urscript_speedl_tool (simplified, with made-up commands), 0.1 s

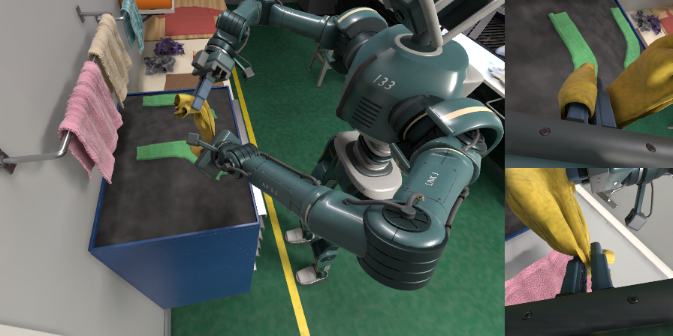R -116 381 481, -38 51 -77, 56 -54 -63, 7. L -117 508 461, -55 54 64, 54 -35 77, 4. Base. Camera 1639, 3 79 62, 100 -4 0

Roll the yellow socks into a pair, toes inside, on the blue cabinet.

right: speedl(in_tool([0.010, -0.016, 0.003, -0.02, 0.11, -0.01]), a=5)
right: rq_move(240)
left: speedl(in_tool([-0.002, -0.002, 0.002, 0.00, 0.01, 0.72]), a=5)
left: rq_move(246)
set_base([0.000, 0.000, 0.00])
